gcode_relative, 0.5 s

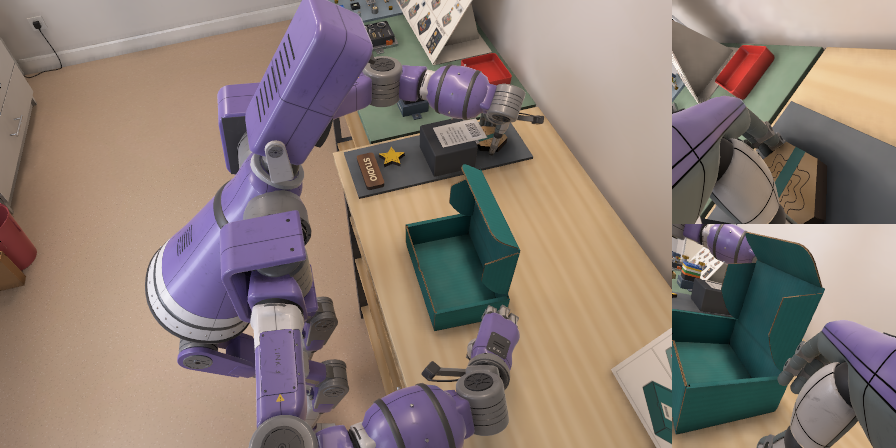R 407 -310 970, 5 45 -89, 65 66 37, 52, tips 15 13 125, 21 80 125, 4 80 125, -12 82 122. L 643 272 885, -11 4 -99, -34 -94 0, 83, tips 15 2 124, 21 -96 127, 4 -97 125, -13 -98 122. Base. Camera 159 -756 1898, 3 64 -77, 98 -16 -10

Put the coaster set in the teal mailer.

T1 G91 G1 X0.0 Y0.0 Z0.0 A0.0 B0.0 C0.0 S51.5
T2 G91 G1 X0.0 Y0.0 Z0.0 A0.0 B0.0 C0.0 S78.2
T2 M100 (thumb) 0.1 -3.7 0.1
T2 M100 (index) -0.1 -4.6 -0.7
T2 M100 (middle) -0.9 3.6 0.0
T2 M100 (ring) 0.1 5.8 -0.1
